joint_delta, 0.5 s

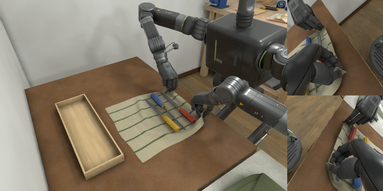R joints 118 61 -114 135 106 -43 -27, 327 -121 30, 0 0 -100, 0 100 0, 0, tips 18 41 124, 23 58 124, 7 50 127, -10 40 59, -21 40 53. L joints 79 58 -71 136 93 -63 -17, 322 103 29, 0 0 -100, 0 100 0, 0, tips 16 -39 124, 23 -54 124, 6 -50 126, -10 -40 59, -21 -40 54. Torso joints 173. Base. Camera 843 542 619, -38 -70 -60, -87 50 -3

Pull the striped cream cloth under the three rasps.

R498443551350622437391500t498514495i500498500m498490495r499502497l500501498 L541434529341578439411500t500486495i499502499m500508496r499498497l500498498 T501 B500500500
